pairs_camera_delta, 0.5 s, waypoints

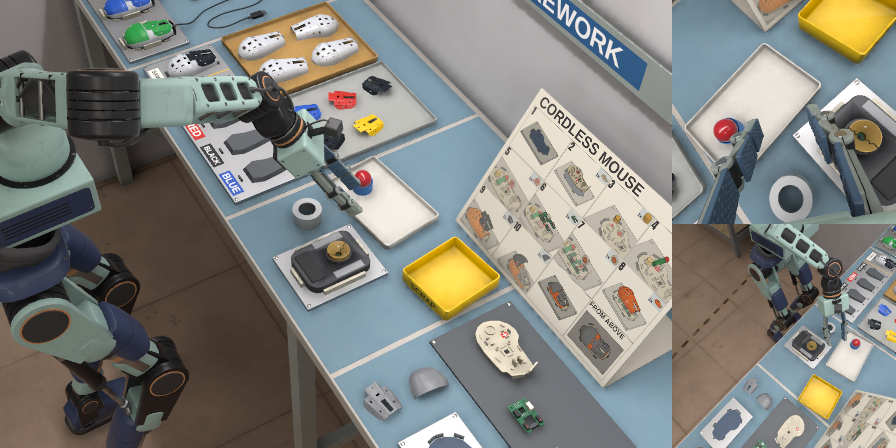R 25 -56 1698, 56 53 63, 3 75 -66, 55. Camera 1334, 0 -66 -75

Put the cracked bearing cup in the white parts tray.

position x=-23 y=+72 z=-49 rotation rx=-0.3 ry=+5.7 rz=+7.1
